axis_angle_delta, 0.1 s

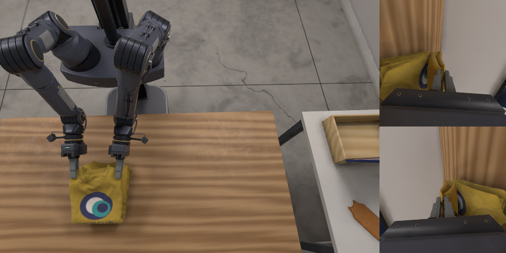R 594 -129 956, 94 -2 -35, -35 2 -94, 8. L 607 39 957, 93 -14 -34, 34 -2 94, 8. Base. Camera 786 246 1892, -36 8 -93, 7 100 6

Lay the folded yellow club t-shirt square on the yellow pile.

right position: -1.1 0.1 -1.1; rotation: -0.19 -0.97 -0.14 0.8; gripper: 0.4
left position: -1.1 0.2 -1.2; rotation: 0.17 -0.98 0.08 0.6; gripper: 0.5
base: 0.0 0.0 0.0
